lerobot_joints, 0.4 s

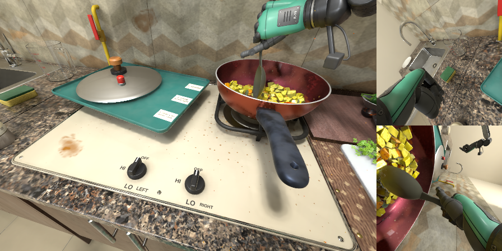R joints 120 55 -86 85 114 -38 -90, 726 -198 195, 89 3 -46, -3 100 0, 0, tips 62 98 78, 23 46 56, 5 44 53, -13 42 48, -29 41 49. L joints 108 55 -48 66 42 -103 36, 617 517 196, -2 0 -100, -71 -70 2, 0, tips 21 -44 81, 18 -48 124, 6 -44 74, -10 -40 66, -22 -38 60. Torso joints 129. Base. Head 0 24. Camera 218 0 303, 76 0 -65, 0 -100 0
{"right_j1.pos": 119.7, "right_j2.pos": 55.0, "right_j3.pos": -86.4, "right_j4.pos": 84.6, "right_j5.pos": 113.7, "right_j6.pos": -38.3, "right_j7.pos": -90.4, "right_grip.pos": 0, "right_thumb_x.pos": 62.1, "right_thumb_y.pos": 97.6, "right_thumb_z.pos": 78.1, "right_index_x.pos": 22.8, "right_index_y.pos": 46.0, "right_index_z.pos": 56.3, "right_middle_x.pos": 4.7, "right_middle_y.pos": 44.3, "right_middle_z.pos": 52.6, "right_ring_x.pos": -12.9, "right_ring_y.pos": 42.3, "right_ring_z.pos": 47.6, "right_little_x.pos": -29.1, "right_little_y.pos": 40.8, "right_little_z.pos": 48.5, "left_j1.pos": 108.3, "left_j2.pos": 54.8, "left_j3.pos": -47.7, "left_j4.pos": 66.2, "left_j5.pos": 42.2, "left_j6.pos": -103.2, "left_j7.pos": 36.0, "left_grip.pos": 0, "left_thumb_x.pos": 21.4, "left_thumb_y.pos": -44.0, "left_thumb_z.pos": 80.6, "left_index_x.pos": 17.7, "left_index_y.pos": -47.6, "left_index_z.pos": 124.5, "left_middle_x.pos": 6.1, "left_middle_y.pos": -43.8, "left_middle_z.pos": 74.4, "left_ring_x.pos": -9.8, "left_ring_y.pos": -40.0, "left_ring_z.pos": 66.1, "left_little_x.pos": -21.8, "left_little_y.pos": -38.5, "left_little_z.pos": 59.8, "t1.pos": 129.0, "forward.pos": 0.0, "left.pos": 0.0, "turn_left.pos": 0.0, "pan.pos": 0.0, "tilt.pos": 24.0}

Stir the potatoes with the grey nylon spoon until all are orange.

{"right_j1.pos": 118.1, "right_j2.pos": 53.1, "right_j3.pos": -84.4, "right_j4.pos": 79.2, "right_j5.pos": 116.2, "right_j6.pos": -40.3, "right_j7.pos": -95.2, "right_grip.pos": 0, "right_thumb_x.pos": 64.1, "right_thumb_y.pos": 95.4, "right_thumb_z.pos": 79.9, "right_index_x.pos": 23.1, "right_index_y.pos": 47.6, "right_index_z.pos": 55.6, "right_middle_x.pos": 4.7, "right_middle_y.pos": 46.2, "right_middle_z.pos": 52.9, "right_ring_x.pos": -12.6, "right_ring_y.pos": 43.9, "right_ring_z.pos": 46.4, "right_little_x.pos": -29.3, "right_little_y.pos": 41.5, "right_little_z.pos": 48.1, "left_j1.pos": 108.3, "left_j2.pos": 54.8, "left_j3.pos": -47.7, "left_j4.pos": 66.3, "left_j5.pos": 42.2, "left_j6.pos": -103.3, "left_j7.pos": 36.1, "left_grip.pos": 0, "left_thumb_x.pos": 21.9, "left_thumb_y.pos": -44.6, "left_thumb_z.pos": 80.9, "left_index_x.pos": 17.1, "left_index_y.pos": -47.2, "left_index_z.pos": 123.9, "left_middle_x.pos": 6.1, "left_middle_y.pos": -43.8, "left_middle_z.pos": 74.3, "left_ring_x.pos": -9.8, "left_ring_y.pos": -40.0, "left_ring_z.pos": 66.0, "left_little_x.pos": -21.8, "left_little_y.pos": -38.5, "left_little_z.pos": 59.7, "t1.pos": 129.1, "forward.pos": 0.1, "left.pos": 0.1, "turn_left.pos": 0.0, "pan.pos": 0.0, "tilt.pos": 24.0}
